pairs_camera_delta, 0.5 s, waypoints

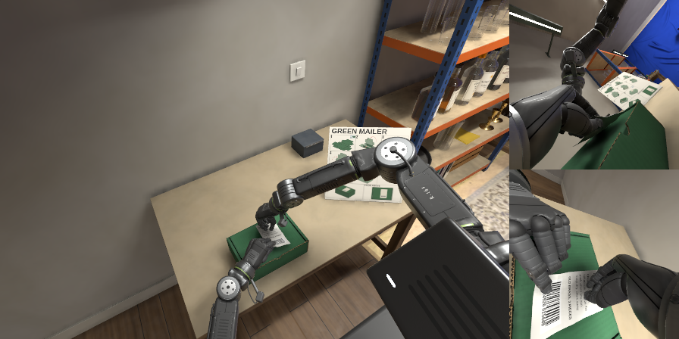R 48 202 940, 21 74 63, -92 -8 39, 5, tips 13 30 105, 17 48 105, 3 48 105, -11 49 102, -23 50 92. L 59 247 883, 54 -7 84, -27 93 25, 0, tips 13 -35 104, 14 -44 105, 5 -38 53, -9 -36 47, -18 -35 43. Base. Camera 1672, -8 -73 -68

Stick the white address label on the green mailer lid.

R: position x=-1 y=+12 z=+6 rotation rx=-0.1 ry=-0.4 rz=+0.1 grip=-1 thumb thumb_x=+0 thumb_y=+1 thumb_z=-1 index index_x=+0 index_y=+0 index_z=+0 middle middle_x=+0 middle_y=+0 middle_z=+0 ring ring_x=+0 ring_y=+0 ring_z=+0 little little_x=+0 little_y=+0 little_z=+0 | L: position x=+0 y=+0 z=+0 rotation rx=+0.0 ry=+0.0 rz=+0.0 thumb thumb_x=+2 thumb_y=-9 thumb_z=-3 index index_x=+2 index_y=+11 index_z=-5 middle middle_x=+0 middle_y=+0 middle_z=+1 ring ring_x=+0 ring_y=+1 ring_z=+0 little little_x=+0 little_y=+0 little_z=+0 | base forward=+0 left=+0 turn_left=+0.0
